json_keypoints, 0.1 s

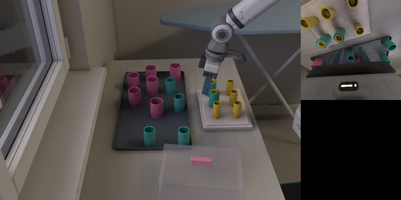R 490 -151 126, 17 -7 -98, 37 93 0, 46. Camera 796 889 821, -8 -82 -57, -99 13 -4
{"arm": {"points": [469.9, -142.7, 243.9, 478.0, -181.5, 125.9, 502.3, -120.0, 125.8]}}

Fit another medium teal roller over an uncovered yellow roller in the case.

{"arm": {"points": [516.3, -117.7, 245.7, 527.4, -155.8, 127.7, 546.8, -92.5, 127.6]}}
